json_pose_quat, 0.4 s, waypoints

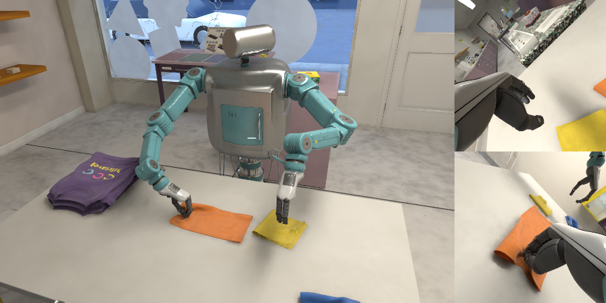R 592 -98 814, 0 6 -100, 0 100 6, 0, tips 15 48 119, 21 55 124, 4 56 123. L 653 296 953, 0 0 -100, -100 0 0, 39, tips 15 -20 124, 21 -74 125, 4 -75 126. Base. Camera 1458 420 1618, -82 -31 -48, -33 94 -4
{"right": {"position": [0.592, -0.098, 0.814], "rotation": [0.001, 0.001, -1.000, -0.029], "gripper": 0.000, "thumb": [0.015, 0.048, 0.119], "index": [0.021, 0.055, 0.124], "middle": [0.004, 0.056, 0.123]}, "left": {"position": [0.653, 0.296, 0.953], "rotation": [0.003, -0.707, 0.707, 0.000], "gripper": 0.039, "thumb": [0.015, -0.020, 0.124], "index": [0.021, -0.074, 0.125], "middle": [0.004, -0.075, 0.126]}, "base": [0.000, 0.000, 0.000]}

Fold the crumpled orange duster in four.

{"right": {"position": [0.592, -0.096, 0.814], "rotation": [0.002, 0.001, -0.999, -0.035], "thumb": [0.018, 0.065, 0.111], "index": [0.020, 0.039, 0.117], "middle": [0.005, 0.049, 0.121]}, "left": {"position": [0.653, 0.295, 0.953], "gripper": 0.040, "middle": [0.004, -0.074, 0.126]}}
